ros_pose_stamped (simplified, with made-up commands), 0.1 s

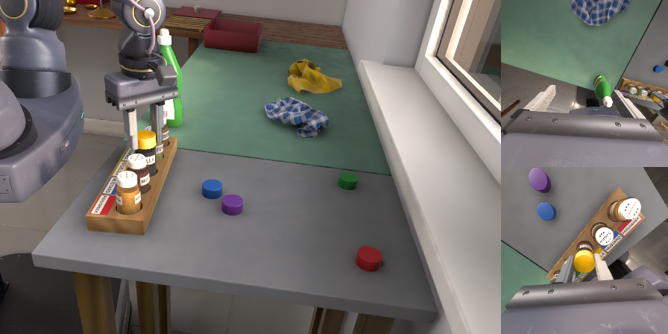R 345 -197 899, 0 0 -100, -82 -57 0, 37. L 451 157 1111, 0 0 -100, 0 -100 0, 110. Base. Camera 415 -882 1259, 15 84 -52, 99 -13 8
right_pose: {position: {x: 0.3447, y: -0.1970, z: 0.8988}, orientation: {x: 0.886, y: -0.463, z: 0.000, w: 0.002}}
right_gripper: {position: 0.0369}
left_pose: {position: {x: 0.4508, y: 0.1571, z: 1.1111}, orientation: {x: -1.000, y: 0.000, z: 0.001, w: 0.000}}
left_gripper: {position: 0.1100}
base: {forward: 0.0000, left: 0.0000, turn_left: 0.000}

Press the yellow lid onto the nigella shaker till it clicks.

right_pose: {position: {x: 0.3442, y: -0.1969, z: 0.8947}, orientation: {x: 0.886, y: -0.463, z: 0.000, w: 0.002}}
right_gripper: {position: 0.0306}
left_pose: {position: {x: 0.4506, y: 0.1571, z: 1.1109}, orientation: {x: -1.000, y: 0.000, z: 0.000, w: 0.000}}
base: {forward: -0.0002, left: 0.0001, turn_left: 0.000}
